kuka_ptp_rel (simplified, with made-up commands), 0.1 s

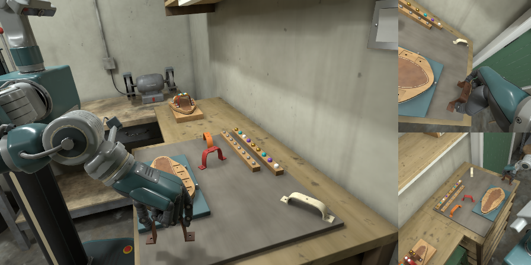R joints 102 93 -96 107 81 -60 16, 482 -442 86, 1 0 -100, 100 -1 1, 35, tips 16 13 124, 15 81 125, 6 44 64, -10 41 57, -21 40 52. Torso joints 609. Base. Camera 560 -780 415, -1 91 -41, 100 -2 -8

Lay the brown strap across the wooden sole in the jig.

PTP_REL {A1 -0.04, A2 -0.53, A3 0.90, A4 1.75, A5 1.01, A6 -1.19, A7 1.18}
GRIP(19.9)
